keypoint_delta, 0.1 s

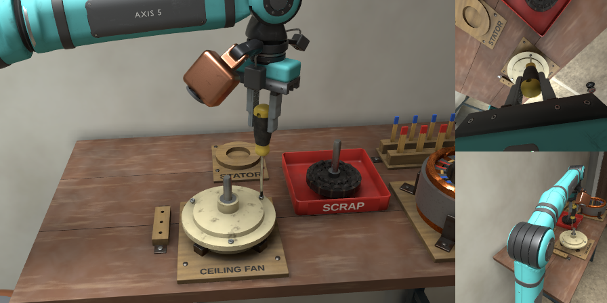R 53 408 743, -4 100 -6, 82 0 -58, 31. Camera 639, -1 53 84, 100 3 0

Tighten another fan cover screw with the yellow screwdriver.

R499498501506499486498499509
